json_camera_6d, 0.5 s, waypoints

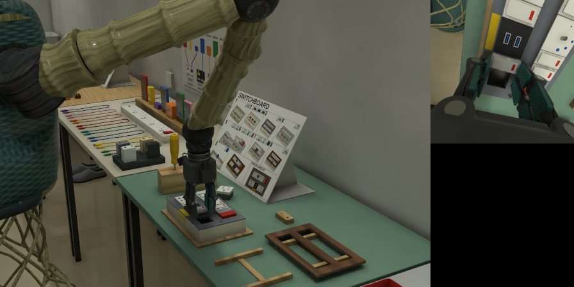R -40 182 1669, 3 94 33, 89 -17 42, 44. Base. Camera 789, -2 -95 -32
{"arm": {"position": [-0.040, 0.182, 1.669], "rotation": [-0.452, -0.283, 0.846, 0.892, -0.171, 0.419], "gripper": 0.044}, "base": [0.000, 0.000, 0.000]}

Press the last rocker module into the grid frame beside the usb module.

{"arm": {"position": [-0.040, 0.195, 1.673], "rotation": [-0.451, -0.281, 0.847, 0.892, -0.170, 0.419], "gripper": 0.034}, "base": [0.000, 0.000, 0.000]}
